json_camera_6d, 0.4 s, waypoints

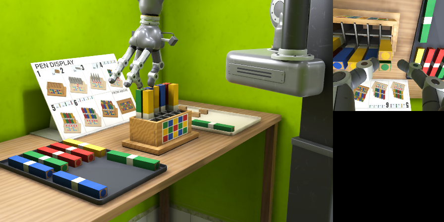R -67 -96 1266, -9 96 25, -58 15 -80, 34, tips 0 -30 176, 30 122 159, 0 27 178, -30 123 159. Base. Camera 433, 0 -97 -24
{"arm": {"position": [-0.067, -0.096, 1.266], "rotation": [0.810, 0.212, -0.547, -0.580, 0.154, -0.800], "gripper": 0.034, "thumb": [0.000, -0.030, 0.176], "index": [0.030, 0.122, 0.159], "middle": [0.000, 0.027, 0.178], "ring": [-0.030, 0.123, 0.159]}, "base": [0.000, 0.000, 0.000]}

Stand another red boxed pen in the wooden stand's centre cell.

{"arm": {"position": [-0.122, -0.079, 1.224], "rotation": [0.816, 0.229, -0.531, -0.569, 0.156, -0.807], "gripper": 0.033, "thumb": [0.000, -0.030, 0.176], "index": [0.030, 0.124, 0.158], "middle": [0.000, 0.027, 0.178], "ring": [-0.030, 0.124, 0.158]}, "base": [0.000, 0.000, 0.000]}
